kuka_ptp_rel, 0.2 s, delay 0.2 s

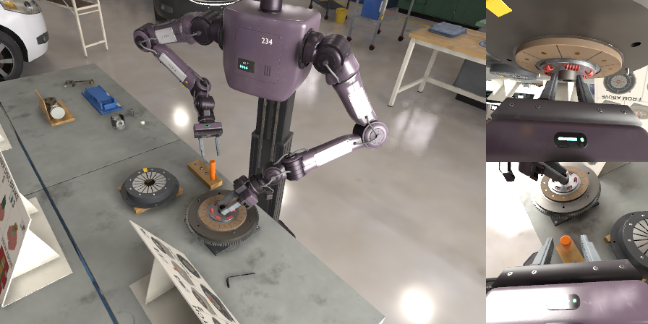R joints -4 76 -94 133 43 -13 -160, 198 -137 145, 56 49 -67, 66 -75 1, 51. L joints -8 40 -44 108 -10 -20 -157, 387 31 95, 52 -59 -61, 75 66 0, 34. Torso joints 884. Base. Camera 1138 446 951, -72 -34 -61, -46 89 5

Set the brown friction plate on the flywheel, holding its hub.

R: PTP_REL {A1 0.03, A2 0.00, A3 0.02, A4 0.02, A5 -0.04, A6 -0.05, A7 0.02}
L: GRIP(48.7)
